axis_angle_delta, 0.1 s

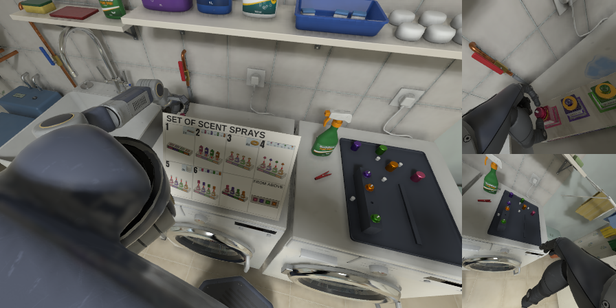R 344 -341 255, 0 0 -100, 100 0 0, 96, tips 15 -12 123, 21 106 124, 4 106 125, -13 107 122, -28 104 102. L 480 641 81, 0 0 -100, -93 -37 0, 13, tips 14 -27 107, 22 -67 108, 7 -45 69, -10 -42 62, -22 -41 56. Base. Head 39 52. Camera 91 48 677, 48 39 -79, 63 -78 0

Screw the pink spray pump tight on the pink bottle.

right position: 0.0 0.0 0.0; rotation: 0.95 -0.31 0.03 0.1; thumb: 0.0 0.0 0.0
left position: 0.0 0.0 0.0; gripper: 0.9; thumb: 0.4 -0.4 -0.1; index: -0.3 0.5 -0.1; middle: 0.0 0.0 0.0; ring: 0.0 0.0 -0.1; little: 0.0 0.0 0.0
base: 0.0 0.0 0.0
